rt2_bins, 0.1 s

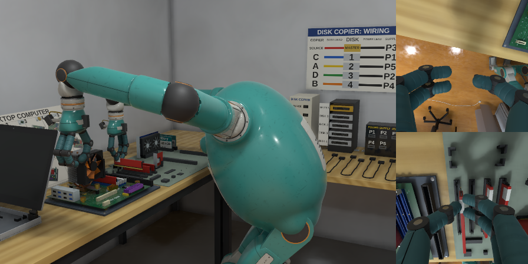R 520 -65 76, -1 0 -100, -31 -95 0, 0, tips 0 -9 145, 12 8 147, -12 8 146. L 425 485 195, 0 0 -100, -15 -99 0, 27, tips 0 23 129, 12 -21 130, -12 -22 130. Base. Camera -87 1540 500, 17 -97 -19, -98 -18 -1

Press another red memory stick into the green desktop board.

0 134 148 132 129 130 128 255 128 128 128 128 128 128 128 128 128 128 128 128 128 128 128 200 128 128 128 128 128 128 128 128 128 128 128 128
